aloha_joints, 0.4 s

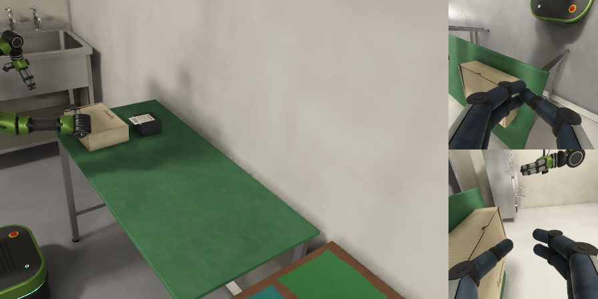R joints 18 0 86 50 -93 -98, 482 -119 180, 19 98 0, 0 0 100, 26, tips 0 -22 145, 12 21 146, -12 21 147. L joints 15 -12 127 -8 -107 -99, 390 245 199, 17 -50 -85, -6 85 -52, 0, tips 0 4 145, 12 -5 146, -12 -6 146. Torso joints 795. Base. Camera -20 -1814 1071, 54 66 -52, 80 -59 9
[0.268, -0.210, 2.225, -0.142, -1.876, -1.736, 0.00, 0.000, 0.004, 0.145, 0.012, -0.005, 0.146, -0.012, -0.006, 0.146, 0.316, 0.001, 1.503, 0.866, -1.622, -1.707, 0.21, 0.000, -0.022, 0.145, 0.012, 0.021, 0.146, -0.012, 0.021, 0.147, 0.795, 0.000, 0.000, 0.000]

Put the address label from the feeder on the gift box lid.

[0.257, -0.204, 2.218, -0.146, -1.877, -1.727, 0.00, 0.000, 0.001, 0.144, 0.012, -0.003, 0.145, -0.012, -0.005, 0.146, 0.319, 0.011, 1.486, 0.865, -1.622, -1.712, 0.20, 0.000, -0.022, 0.146, 0.012, 0.021, 0.146, -0.012, 0.021, 0.147, 0.795, 0.029, -0.018, -0.001]
